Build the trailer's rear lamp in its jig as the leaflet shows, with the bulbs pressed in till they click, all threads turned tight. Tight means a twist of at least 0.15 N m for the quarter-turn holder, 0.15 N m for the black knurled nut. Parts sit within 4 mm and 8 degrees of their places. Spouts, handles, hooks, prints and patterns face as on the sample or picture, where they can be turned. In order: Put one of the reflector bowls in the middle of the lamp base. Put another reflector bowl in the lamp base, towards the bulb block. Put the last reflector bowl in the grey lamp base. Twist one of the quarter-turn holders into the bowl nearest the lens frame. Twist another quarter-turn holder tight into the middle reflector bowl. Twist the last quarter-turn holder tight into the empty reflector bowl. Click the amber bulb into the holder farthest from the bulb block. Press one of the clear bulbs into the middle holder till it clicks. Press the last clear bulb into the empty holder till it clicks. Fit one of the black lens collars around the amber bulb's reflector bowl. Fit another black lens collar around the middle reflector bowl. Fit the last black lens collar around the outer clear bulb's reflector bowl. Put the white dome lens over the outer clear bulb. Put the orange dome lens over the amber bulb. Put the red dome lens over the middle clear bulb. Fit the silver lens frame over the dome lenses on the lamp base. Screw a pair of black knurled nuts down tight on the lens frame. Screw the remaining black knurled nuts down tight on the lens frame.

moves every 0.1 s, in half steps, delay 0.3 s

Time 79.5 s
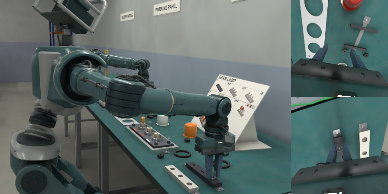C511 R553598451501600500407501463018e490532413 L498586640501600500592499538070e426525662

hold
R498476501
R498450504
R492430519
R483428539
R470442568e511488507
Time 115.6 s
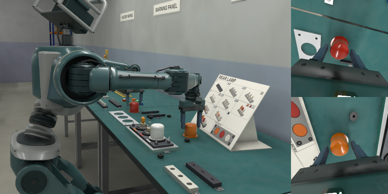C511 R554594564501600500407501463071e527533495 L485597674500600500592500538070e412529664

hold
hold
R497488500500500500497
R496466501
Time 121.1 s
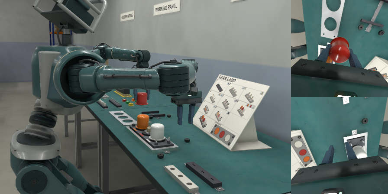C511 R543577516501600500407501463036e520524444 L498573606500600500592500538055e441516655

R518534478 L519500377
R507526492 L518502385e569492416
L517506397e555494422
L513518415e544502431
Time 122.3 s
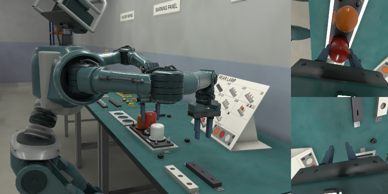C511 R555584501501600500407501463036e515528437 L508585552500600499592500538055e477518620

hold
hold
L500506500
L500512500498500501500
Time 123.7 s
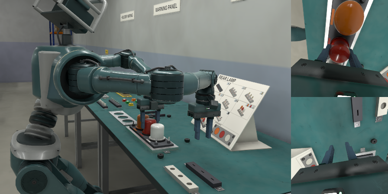C511 R555585501501600500407501463036e515528437 L508592552500600499592501538055e478522620

L500486500
L500462500
L500446503
L496442508
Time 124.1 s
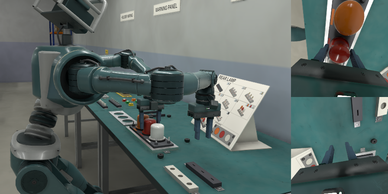C511 R555585501501600500407501463036e515528437 L508593552500600499592501538066e478523620

L489450527500500500534
L477466557
L465482587
L456492608
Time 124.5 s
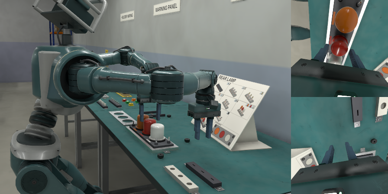C511 R555585501501600500407501463036e515528437 L507583553500600499592501538066e476518621

L452498616e416496596
L452500619
L451500621
R500500500 L450502623
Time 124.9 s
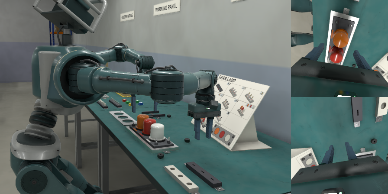C511 R555585501501600500407501463036e515528437 L500578569500600498592500538098e466515637

L451502621
L452502619503500500500
L452508619e381518537
L452518619e382520526
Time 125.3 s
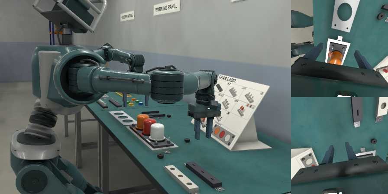C511 R555585501501600500407501463036e515528437 L491578592500600498592500538100e443517655

L456536608
L465558590
L475570564
L486570537
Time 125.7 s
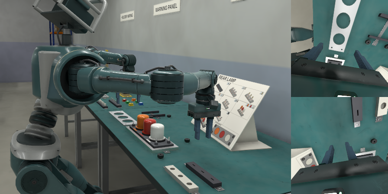C511 R555585501501600500407501463036e515528437 L479580620500600499592500538100e417521663

L492562519
L498546507
L498530501
hold
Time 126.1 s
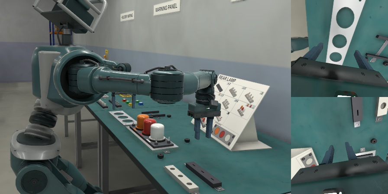C511 R555584501501600500407501463036e515528437 L472593634500600499592500538100e404528664

hold
hold
hold
L502512499
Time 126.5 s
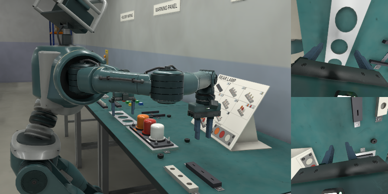C511 R555584501501600500407501463036e515528437 L472600635500600500592500538100e404529664

L500524497
L499524498501500502500
L497516500501500502482
hold
L500502500
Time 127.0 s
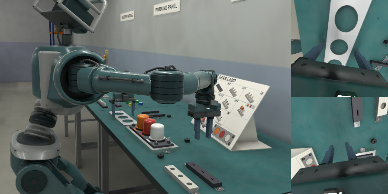C511 R555585501501600500407501463036e515528437 L472602635500600500592500538100e405530664

hold
L500496500500500500495
L500476500
L502448499
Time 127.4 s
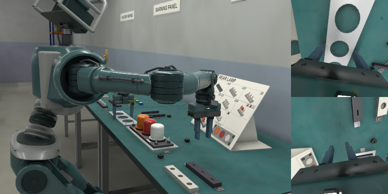C511 R555584501501600500407501463036e515528437 L472604635499600500592501538085e406530664

L506418488e499474498
L511402473
L523408446500500500500
L533424420
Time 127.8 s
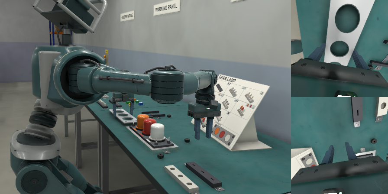C511 R555585501501600500407501463036e515528437 L472599635500600500592500538085e405529664

L542448396
L548470384e618462474
L550488380
L550496380
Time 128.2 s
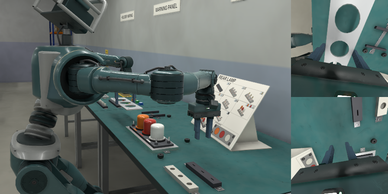C511 R555584501501600500407501463036e515528437 L477580624500600500592500538085e413523664

L549500379
L550500380
L551500379e607486416
L551500379e598488408
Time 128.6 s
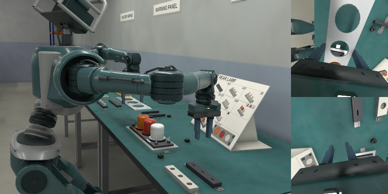C511 R555584501501600500407501463036e515528437 L487576599499600500592500538085e439516656

L547502386e584494407
L542504396e568500412
L536510414
L530516432
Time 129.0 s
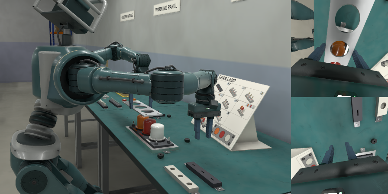C511 R555584501501600500407501463036e515528437 L498576574499600500592501538085e463513639

L520524458
L509526480
hold
L502506499
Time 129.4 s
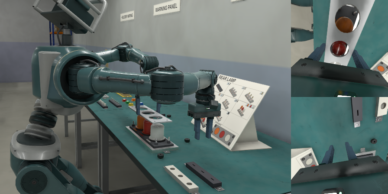C511 R555585501501600500407501463036e515528437 L506578555499600500592501538085e475514622

hold
hold
L500510500
L500520500
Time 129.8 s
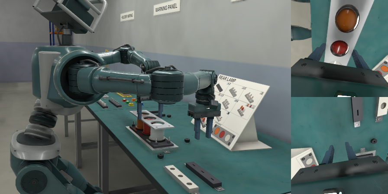C511 R555584501501600500407501463036e515528437 L508582552500600500592500538085e477516620

L500526500
L500528500
L500528500
L500528500
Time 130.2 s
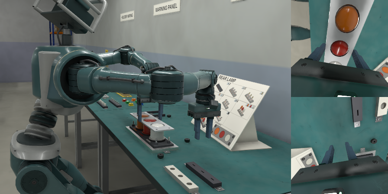C511 R555585501501600500407501463036e515528437 L508585552500600500592500538085e477518620

L500526500
L500526500
L500524500
L500522500
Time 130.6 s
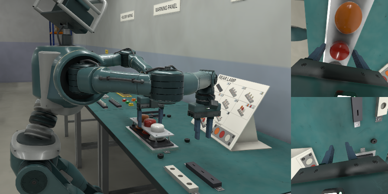C511 R555585501501600500407501463036e515528437 L508591552500600500592500538085e478521620

L500514500
hold
hold
L500504500500500500511
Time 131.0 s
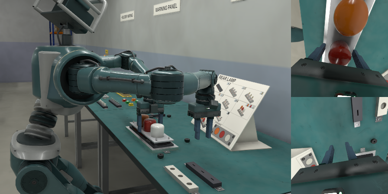C511 R555584501501600500407501463036e515528437 L507596552500600500592500538085e478524619

hold
hold
hold
L500494500
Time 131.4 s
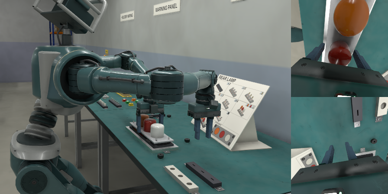C511 R555585501501600500407501463036e515528437 L507596552500600500592500538095e478524619

L501474502
L501452502
L500436500
L501430504500496500460
L506442523501486502460
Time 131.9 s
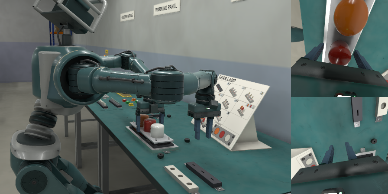C511 R555585501501600500407501463036e515528437 L508594552500600500592500538096e478523619

R500498503500496500500 L516462549501478502460
R498490520500480500500 L527478581500470500460
R493482542500462500500 L534488606500466500464
R488482574500450500500 L538498618500466500500e458498562
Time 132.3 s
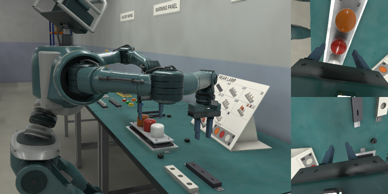C511 R555584501501600500407501463036e515528437 L508581554500600500591500542081e476516621

R485488599500442500500 L541500621500464500500e457502558
R482498615500438500500 L541500621500462500500e461500547
R480506619500436500500 L539502625500460500500e463506543
R481522608500436500500 L541500624502460499500
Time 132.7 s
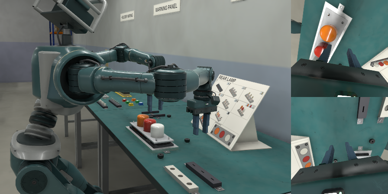C511 R553582510501600500419501442036e519527443 L515578575499600500578501562045e468515633

R486538591500438500500 L539500622502460499500
R490552562500440500500 L541500624502460499500
R495556535502446499500 L541502624500460500500
R497550515502458499500 L541508621500460500500
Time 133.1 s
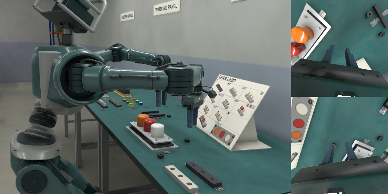C511 R549583533501600500453500412036e526527462 L523578601500600499558501582036e460516642

R499536506500470500500 L538516614502462499500
R501518502500484500500 L532536597502464499500
L526558577502468499500
R500500500 L518568545502470499500
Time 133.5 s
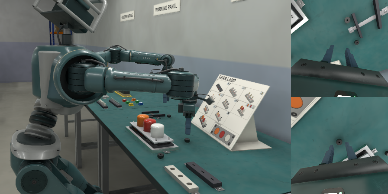C511 R548594543501600500490500400036e528533471 L531579627500600499531501595036e458519645

L509566521502474499500
L505554506500484500500
L501540502
L502522499
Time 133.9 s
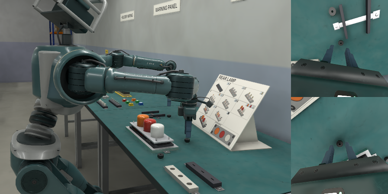C511 R548596543501600500498500400036e528534471 L535589644500600500507500600036e461526643

hold
hold
hold
hold
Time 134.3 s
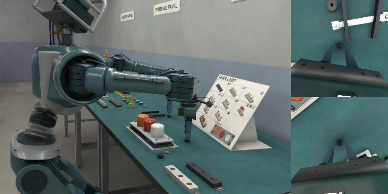C511 R548596543501600500497500400036e528534471 L536598645500600500499500600036e462530642

R500514500 L499512498
R499526498 L497526500
R499532498 L498532501
R500526500500500500480 L500524500502500499479
R500516500 L502514499
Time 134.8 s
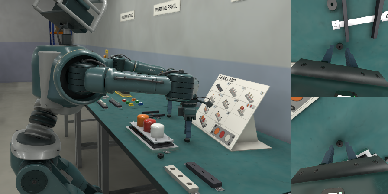C511 R548597543501600500497500400036e528534471 L536599645500600500500500600036e462530642

L500506500500500500500
hold
hold
R500500500500500500492
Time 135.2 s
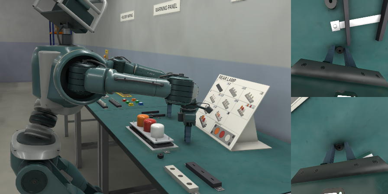C511 R548602543501600500497500400026e528537471 L536604645500600500500500600025e462533642

R500496500500496500492 L500496500500500500492
R499474498500480500500 L500476500
R497448497500462500500 L500454500500498500500
R487420490500450500500e501454482 L496436495500488500500
R475404479500442500500 L492428486500474500500
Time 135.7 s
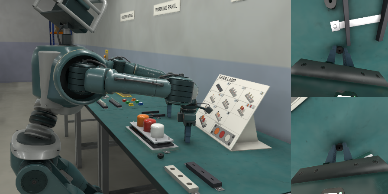C511 R548602543501600500498500400021e528536471 L536604645500600500500500600021e462533642

R456414461498438501500 L477436465500458500500e478456518
R439438446498438501500 L464454439500446500500e471456521
R429470437498438501500 L448474416498438501500
R430498438501438502500 L441488401498434501500
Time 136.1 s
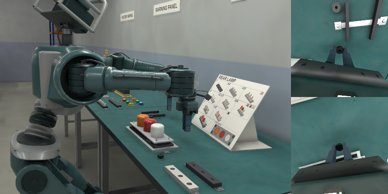C511 R545587540502600500532500405021e527528467 L535592644500600500490500600021e460527644

R444528453500438503500 L436498392498428501500
R465548469498446501500 L436500392498426501500
R482550484498456501500 L433502392498424501500
R493536495500470500500 L436502395498426501500
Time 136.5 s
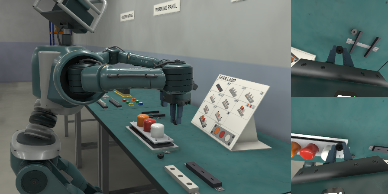C511 R531579528501600500571499430021e523525453 L525585627501600500449500586021e454519648

R499520498500484500500 L441502401498428501500
L444506409498428501500
L455510425500434500500e522484477
L465518441500440500500
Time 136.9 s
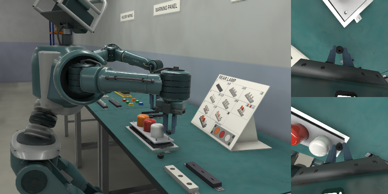C511 R526588524501600500590499456021e522530449 L512585604501600500413501549021e453516649

L480524462498452501500
L491524482498466501500
L498516494500480500500
L499506498
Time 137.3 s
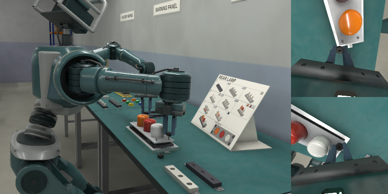C511 R526589524501600500591499459021e522530449 L503587588501600501400501502021e457513644

L500500500500500500500
hold
R500502500 L501502502
R501508502 L498508501
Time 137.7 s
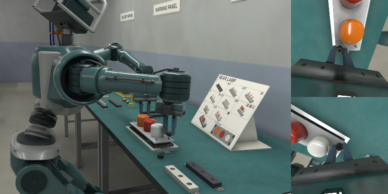C511 R526589524501600500591499458021e522530449 L502590585500600500401500486021e458514643

R500514503 L497514503
R500518503 L497518503
R501520502 L500518500
R501522502 L500514500
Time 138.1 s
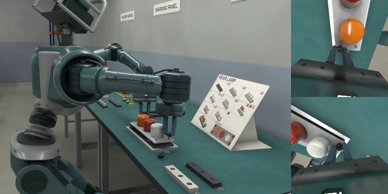C511 R526590524501600500591499458021e522530449 L501591585500600500401500486021e458515644

R501522502500508500500 L501506502498508501500
R503510500500548500500 L501506502498548501500
R503510500500592500500e500500500 L501506502501592502500
R503510500500614500500e500498500 L501506502500614500500
